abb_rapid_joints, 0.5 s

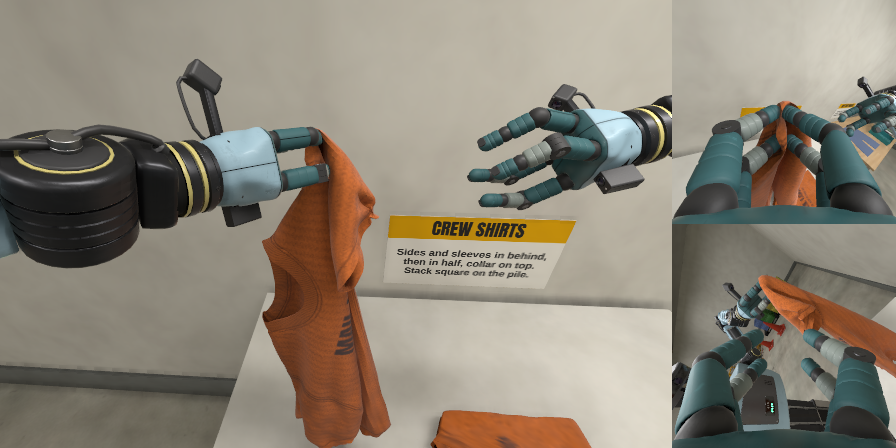R joints 83 56 -51 85 -32 81 -82, 472 -152 1533, -8 96 -25, 52 -18 -84, 40, tips 19 -29 131, 19 28 131, -19 28 131, -19 -28 131. L joints 170 46 -140 133 33 -21 -142, 486 49 1543, 79 -59 -14, -53 -78 34, 0, tips 18 4 131, 19 -11 131, -19 -8 130, -19 7 130. Torso joints 941. Base. Head 3 32. Camera 144 4 1663, 85 4 -53, 5 -100 0
T_ROB_R: MoveAbsJ [83.2,55.9,-50.5,85.4,-31.9,81.1,-82.3], vmax, fine, tool0;
T_ROB_R: g_MoveTo 40.3;
T_ROB_R: Set_thumb [18.7,-28.6,130.6];
T_ROB_R: Set_index [18.6,27.9,131.2];
T_ROB_R: Set_middle [-18.6,27.8,131.0];
T_ROB_R: Set_ring [-18.6,-27.6,130.7];
T_ROB_L: MoveAbsJ [169.8,46.2,-140.5,133.0,32.9,-20.6,-142.1], vmax, fine, tool0;
T_ROB_L: g_MoveTo 0.0;
T_ROB_L: Set_thumb [18.1,4.4,130.9];
T_ROB_L: Set_index [18.6,-10.9,131.1];
T_ROB_L: Set_middle [-18.6,-7.8,130.3];
T_ROB_L: Set_ring [-18.6,7.4,130.1];
Set_torso [940.8];
Set_base [0.0,0.0,0.0];
Set_head [3.0,31.6];

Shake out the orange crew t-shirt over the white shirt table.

T_ROB_R: MoveAbsJ [73.6,62.9,-48.3,94.0,-31.0,75.1,-95.5], vmax, fine, tool0;
T_ROB_R: g_MoveTo 40.2;
T_ROB_R: Set_thumb [18.7,-29.1,130.7];
T_ROB_R: Set_index [18.6,27.6,131.2];
T_ROB_R: Set_middle [-18.6,28.1,131.1];
T_ROB_R: Set_ring [-18.6,-28.0,130.8];
T_ROB_L: MoveAbsJ [168.4,46.0,-132.1,129.1,59.1,-30.5,-148.7], vmax, fine, tool0;
T_ROB_L: Set_thumb [18.5,-24.9,108.4];
T_ROB_L: Set_index [18.6,32.1,95.4];
T_ROB_L: Set_middle [-18.6,32.9,96.3];
T_ROB_L: Set_ring [-18.6,-32.8,96.4];
Set_base [0.0,0.1,0.0];
Set_head [3.0,31.7];
